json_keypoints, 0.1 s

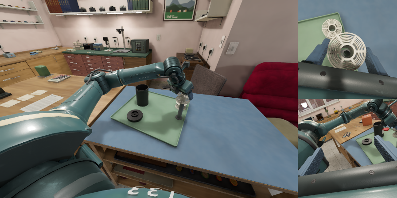R 282 -109 1192, 5 100 -7, 100 -5 -8, 110. L 574 154 1038, 58 -19 -79, -34 -94 -2, 74. Base. Camera 101 51 1324, 66 47 -58, 58 -82 0
{"right": {"points": [276.7, -228.5, 1200.4, 217.6, -105.6, 1197.4, 347.0, -112.4, 1186.5]}, "left": {"points": [505.1, 177.6, 1132.8, 558.1, 110.3, 1036.6, 590.4, 198.2, 1038.5]}, "base": [0.0, 0.0, 0.000]}

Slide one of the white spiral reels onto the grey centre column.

{"right": {"points": [276.8, -228.6, 1200.3, 217.7, -105.7, 1197.3, 347.0, -112.5, 1186.3]}, "left": {"points": [503.2, 174.3, 1122.8, 556.1, 107.8, 1026.6, 588.2, 192.9, 1028.5]}}
